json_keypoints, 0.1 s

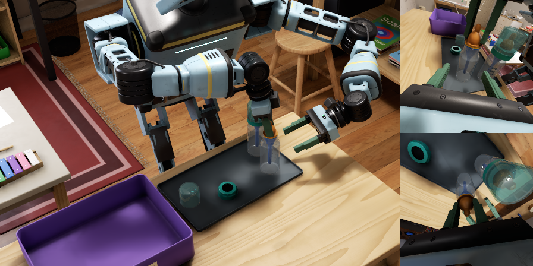R 476 61 163, 11 19 -97, -85 53 1, 30. L 493 129 105, -16 -93 -34, -99 17 0, 75. Base. Camera 1628 -624 1277, -71 29 -64, 42 91 -6
{"right": {"points": [462.9, 37.6, 279.8, 497.7, 47.5, 162.6, 454.8, 74.0, 163.0]}, "left": {"points": [512.5, 240.5, 146.0, 446.5, 137.3, 105.4, 539.9, 121.1, 105.6]}, "base": [0.0, 0.0, 0.000]}

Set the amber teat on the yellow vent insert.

{"right": {"points": [463.0, 37.6, 279.7, 503.8, 43.8, 162.5, 449.0, 77.7, 163.0]}, "left": {"points": [512.5, 240.5, 145.9, 446.5, 137.3, 105.4, 540.0, 121.1, 105.5]}, "base": [0.0, -0.1, 0.000]}
